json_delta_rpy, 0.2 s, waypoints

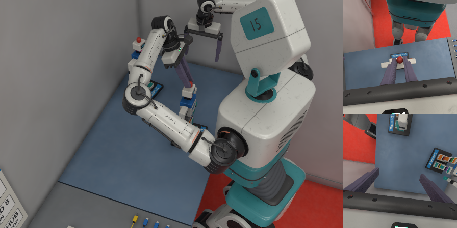R 475 -223 290, 0 1 -100, 93 37 0, 128. L 367 1 355, -38 -15 -91, -36 93 0, 21. Base. Camera -293 857 1389, 43 -50 -75, -75 -66 1

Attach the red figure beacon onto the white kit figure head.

{"right": {"position": {"x": 0.1, "y": 0.1, "z": -0.1}}, "left": {"position": {"x": 11.1, "y": -10.6, "z": -7.0}, "rotation": {"roll": -0.2, "pitch": -0.4, "yaw": 0.6}, "grip": 0.00}, "base": {"forward": 0.1, "left": 0.1, "turn_left": 0.0}}
